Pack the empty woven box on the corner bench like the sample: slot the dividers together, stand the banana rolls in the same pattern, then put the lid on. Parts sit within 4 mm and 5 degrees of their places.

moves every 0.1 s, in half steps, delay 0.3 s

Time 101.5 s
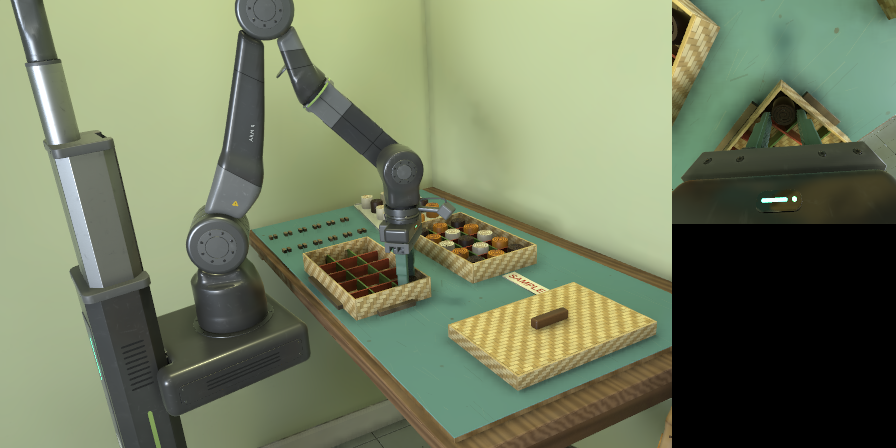C520 R522629509500600500464500407037e467496518

R500440541
R505448569500504500500
R505462590500506500500
R505476600500506500500
R507488604500508500500
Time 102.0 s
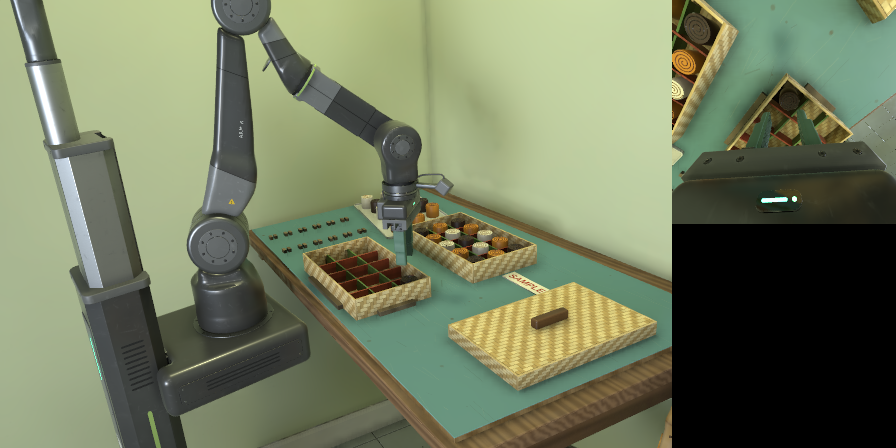C520 R522616516500600500463500407043e455492519

R507496604500508500500
R506498606502506501500
R506500606502506501500
R508502606503508500500
R508502606501508498500
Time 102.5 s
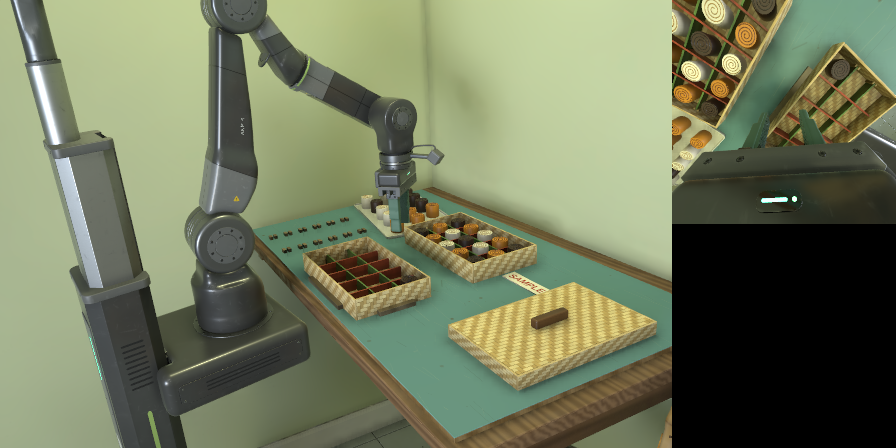C520 R523611544500600499457499410043e455493527

R506504606500508500500
R506508606502506501500
R507518602503506500500
R506528596503508500500
R505540582
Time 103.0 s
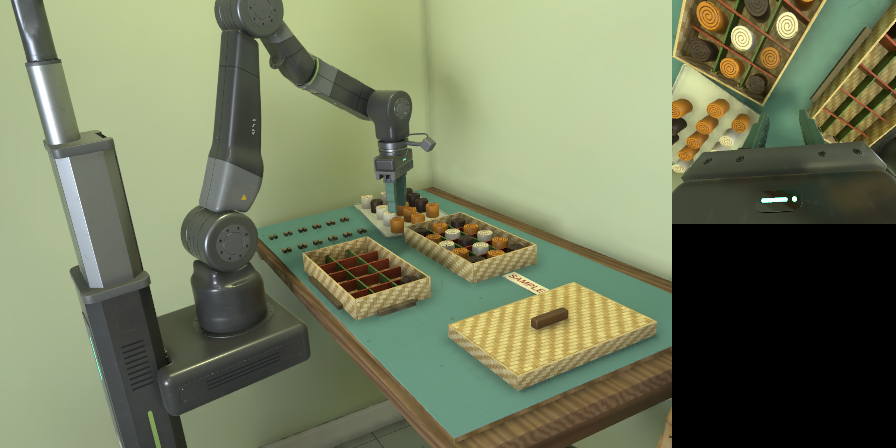C520 R524611573500600499451499413043e460497540

R504550561500504500500
R500546534
R498534514
R499520502
R500510497
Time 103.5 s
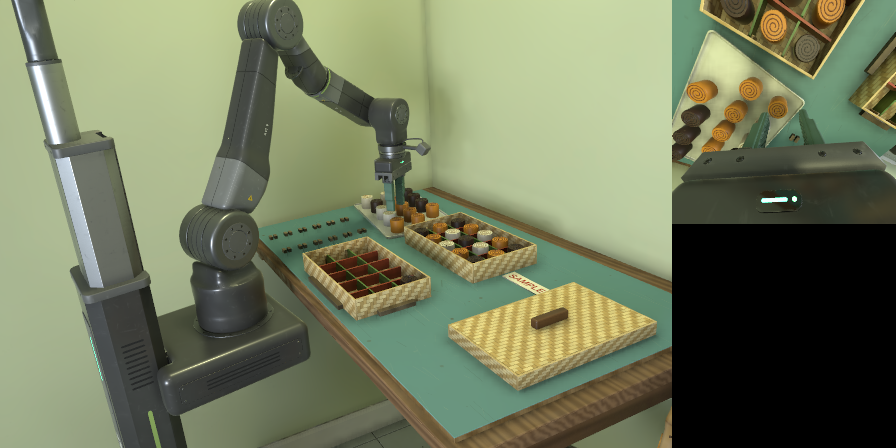C520 R525622596499600499446499416043e468505555

R500504497
hold
hold
hold
hold
